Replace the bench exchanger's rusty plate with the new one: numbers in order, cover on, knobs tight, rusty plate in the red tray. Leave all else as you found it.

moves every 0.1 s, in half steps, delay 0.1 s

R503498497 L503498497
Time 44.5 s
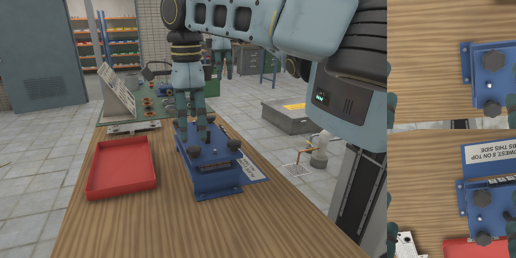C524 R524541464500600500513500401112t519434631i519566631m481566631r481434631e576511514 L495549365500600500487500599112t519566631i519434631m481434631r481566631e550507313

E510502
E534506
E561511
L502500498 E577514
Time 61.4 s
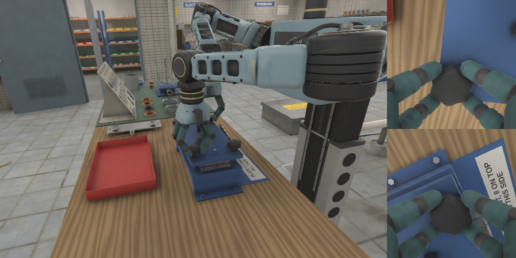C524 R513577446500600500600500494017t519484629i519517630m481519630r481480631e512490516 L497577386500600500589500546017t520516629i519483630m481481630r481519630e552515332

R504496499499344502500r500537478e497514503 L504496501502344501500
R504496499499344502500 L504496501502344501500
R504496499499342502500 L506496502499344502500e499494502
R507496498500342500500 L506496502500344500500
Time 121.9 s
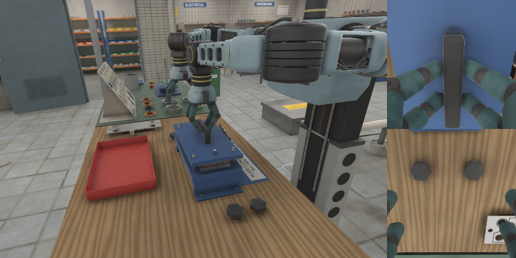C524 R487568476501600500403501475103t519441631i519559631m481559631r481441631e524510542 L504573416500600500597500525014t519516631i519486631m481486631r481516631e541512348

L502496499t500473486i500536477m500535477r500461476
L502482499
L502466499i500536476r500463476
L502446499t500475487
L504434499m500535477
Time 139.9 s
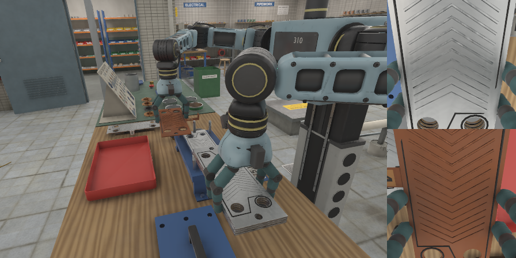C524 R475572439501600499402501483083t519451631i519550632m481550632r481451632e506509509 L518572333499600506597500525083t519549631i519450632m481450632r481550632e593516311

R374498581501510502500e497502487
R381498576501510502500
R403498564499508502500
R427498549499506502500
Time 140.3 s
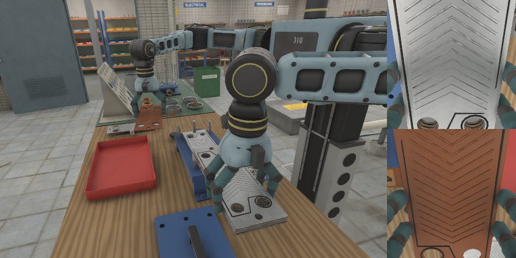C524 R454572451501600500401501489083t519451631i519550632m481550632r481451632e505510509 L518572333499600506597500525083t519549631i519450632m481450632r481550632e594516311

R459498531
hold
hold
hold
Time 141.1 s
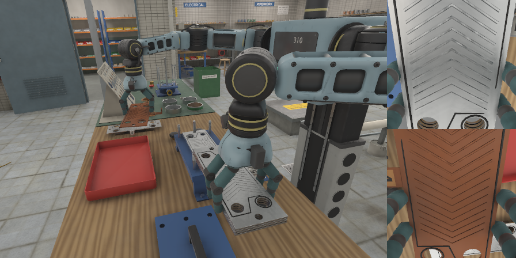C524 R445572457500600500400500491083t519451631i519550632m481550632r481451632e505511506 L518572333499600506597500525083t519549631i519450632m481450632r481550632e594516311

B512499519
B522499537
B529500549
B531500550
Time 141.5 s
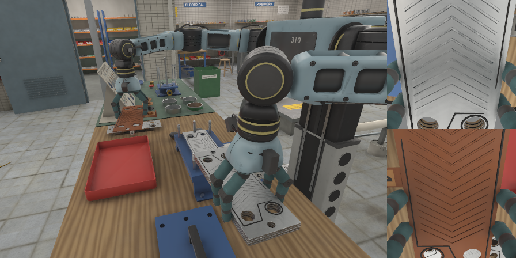C524 R438571444500600499401500484083t519451631i519550632m481550632r481451632e496511499 L521571326498600505595500532083t519549631i519450632m481450632r481550632e596516310

B526499541
B515499524
hold
R511490514499500502500
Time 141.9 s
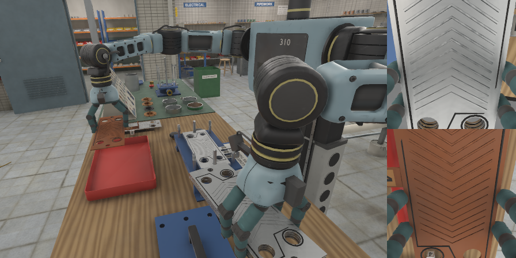C524 R428573423501600500403501474083t519451631i519550632m481550632r481451632e480511483 L523573314498600506591499542083t519549631i519450632m481450632r481550632e602516307

R507494510
hold
R495504496500500500500
hold
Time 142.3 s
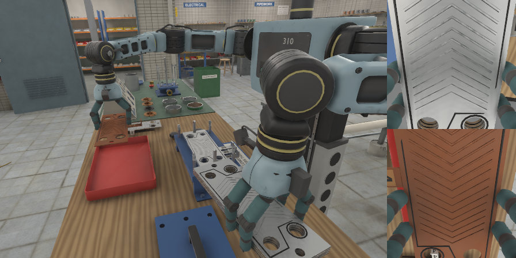C524 R430572425500600500403500474083t519451631i519550632m481550632r481451632e480511483 L524572315498600505591500541083t519549631i519450632m481450632r481550632e602516307

hold
hold
hold
hold
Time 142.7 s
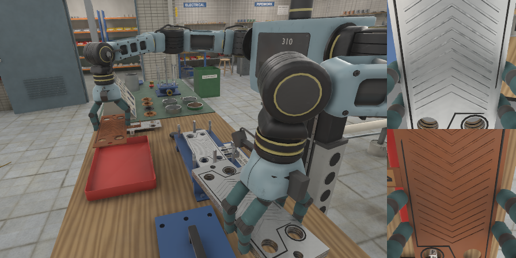C524 R429572425500600500403500474083t519451631i519550632m481550632r481451632e480511483 L524572315498600506591500541083t519549631i519450632m481450632r481550632e602516307

hold
R501514503
R503534503
R504566506
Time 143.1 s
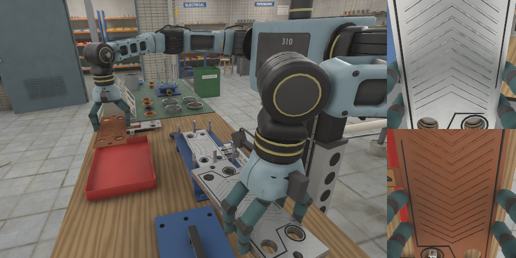C524 R429573425500600500403500474083t519451631i519550632m481550632r481451632e480511483 L523572315498600506591500541083t519549631i519450632m481450632r481550632e602516307

R504596506
R503618503
R501628503
R503616503
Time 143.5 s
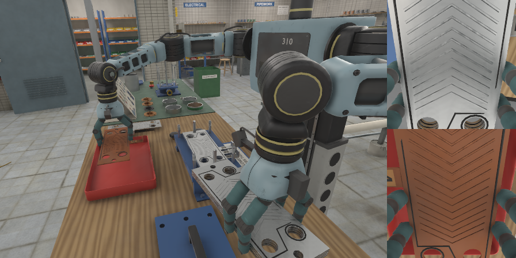C524 R429588425500600500403500474083t519451631i519550632m481550632r481451632e480518482 L524572315498600506591500541083t519549631i519450632m481450632r481550632e602516307

R503598503
R505572504
R503550503
R503526503
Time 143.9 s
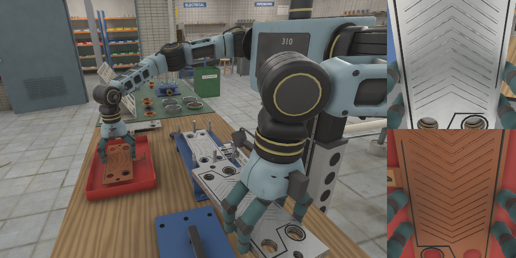C524 R429604425500600500403500474083t519451631i519550632m481550632r481451632e481526478 L524572315498600506591500541083t519549631i519450632m481450632r481550632e602516307

hold
R503502503
hold
hold
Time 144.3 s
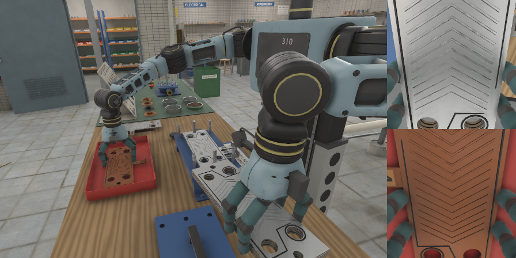C524 R429607425500600500403500474083t519451631i519550632m481550632r481451632e481528477 L524572315498600506591500541083t519549631i519450632m481450632r481550632e602516307

hold
R503498503t500514500i500477500m500477500r500522500
Rt500499500i500499500m500499500r500499500
Rt500498500i500502500m500502500r500498500
Rt500496500i500504500m500504500r500496500
Ri500504500m500504500
Rt500497500i500502500
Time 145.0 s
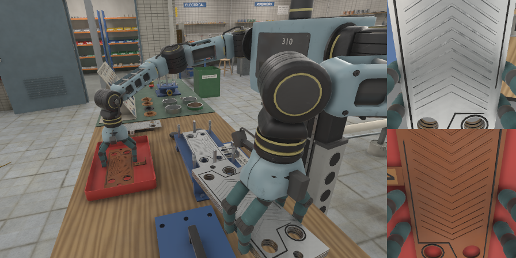C524 R429607425500600500403500474090t519447631i519553631m481553631r481447632e481528477 L524572315498600506591500541083t519549631i519450632m481450632r481550632e602516307

Rt500497500i500501500r500498500
Ri500501500
R503488503t500495500i500505500m500504500r500495500
R503466503
R503432503500502500500
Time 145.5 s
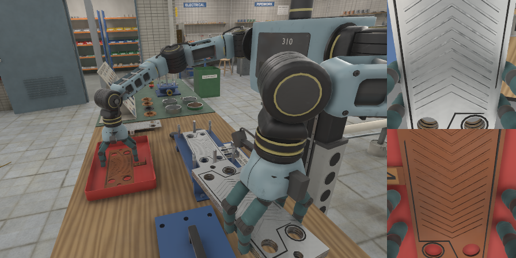C524 R429606425500600500403500474099t519442631i519557631m481557631r481443632e481528478 L524572315498600506591500541083t519549631i519450632m481450632r481550632e602516307

R503394508500504500500
R503390537500522500500
R505414586500550500500
R507450633500578500500
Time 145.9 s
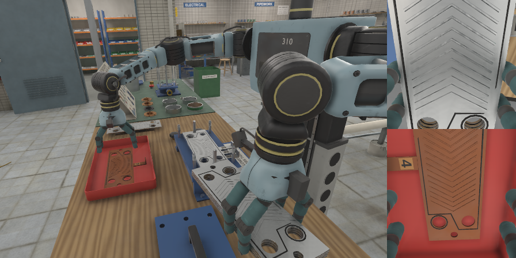C524 R429591427499600500402499480103t519440631i519560631m481559631r481441632e480521483 L524572315498600506591500541083t519549631i519450632m481450632r481550632e602516307

R509478663500594500500e520476633
R507492675498602499500e532484631
R509498676499606497500
R511500677499606497500
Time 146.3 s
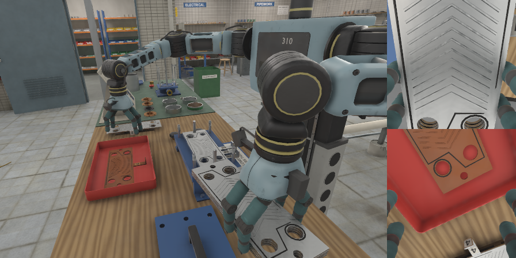C524 R430587452499600500405499530103t519440631i519560631m481559631r481441632e483516503 L524572315498600506591500541083t519549631i519450632m481450632r481550632e602515307

R511500677501606498500
R510500674501604498500
R509498672501602498500
R509498652501592498500
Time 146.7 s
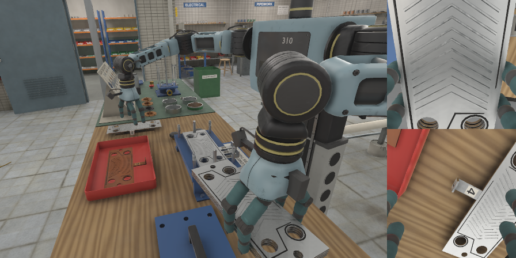C524 R431587480500600500438500578103t519440631i519560631m481559631r481441632e492516522 L524572315498600506591500541083t519549631i519450632m481450632r481550632e602515307

R507498622503574499500
R505500584502550501500
R505500546502528501500
hold
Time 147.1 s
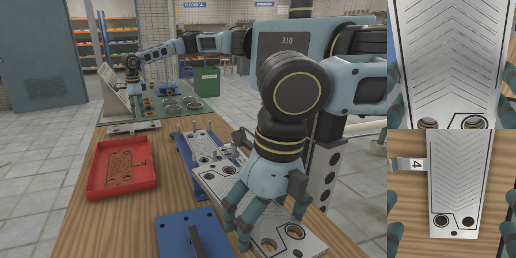C524 R432587499500600500473500596103t519440631i519560631m481559631r481441632e500517531 L524572315498600505591500541083t519549631i519450632m481450632r481550632e602515307

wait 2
R502498501
R502502501
R502520501
R502544501
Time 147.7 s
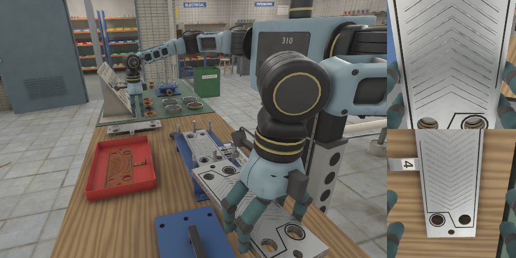C524 R432587501500600501476499597103t519440631i519560631m481559631r481441632e501517532 L524572315498600505591500541083t519549631i519450632m481450632r481550632e601515307

R504572502
R504590502498498499500
R504584502
R502564501
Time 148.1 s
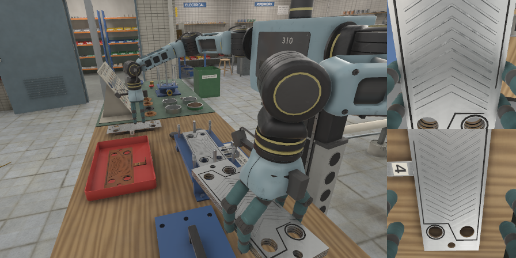C524 R432597500500600500476500597103t519440631i519560631m481559631r481441632e499519531 L524572315498600505591500541083t519549631i519450632m481450632r481550632e601515307

R502538501499500502500
hold
hold
hold
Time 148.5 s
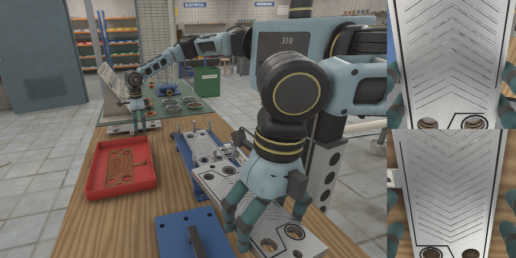C524 R432606501501600500476500597103t519440631i519560631m481559631r481441632e497521529 L523572315498600505591500541083t519549631i519450632m481450632r481550632e602515307

hold
Rt500512500i500489500m500489500r500511500
hold
Rt500511500i500489500m500489500r500510500
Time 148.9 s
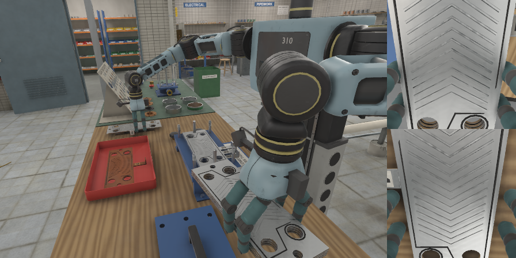C524 R432606500500600500476500597093t519446631i519556632m481555632r481445632e498521529 L524572315498600505591500541083t519549631i519450632m481450632r481550632e602515307

Rt499500500i500499500m500499500r500501500
Rt500511501i500483501m500482501r500516501
Rt500523500i500465499m500465499r500534499
Rt500529498i500456495m500455495r500544495
Rm500456494
R502494501t500528498
R502490501
R502474501
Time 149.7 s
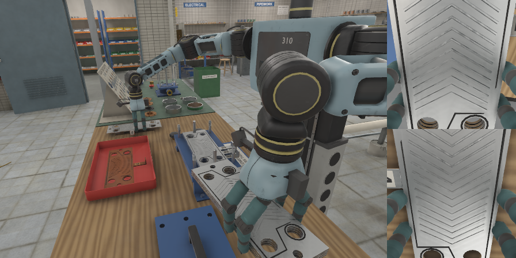C524 R432606501500600500476500597083t519451631i519550632m481550632r481451632e498521529 L524572315498600505591500541083t519549631i519450632m481450632r481550632e602515307

R504454502
R504426502
R502400501
R503384499
